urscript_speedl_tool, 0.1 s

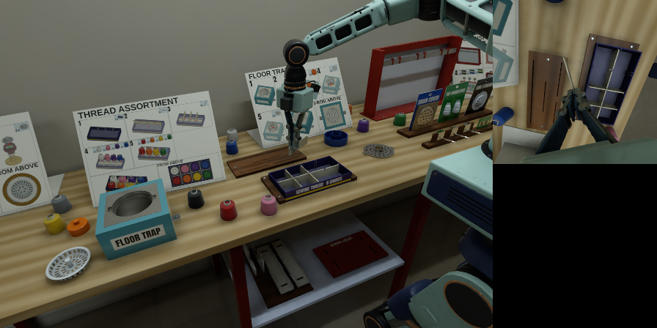R 120 439 827, -1 100 -1, 73 0 -69, 1. Base. Camera 1339, -4 52 85, 100 8 0

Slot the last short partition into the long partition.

speedl(in_tool([-0.014, 0.125, 0.000, 0.07, 0.00, -1.11]), a=5)
rq_move(255)
set_base([0.000, 0.000, 0.00])
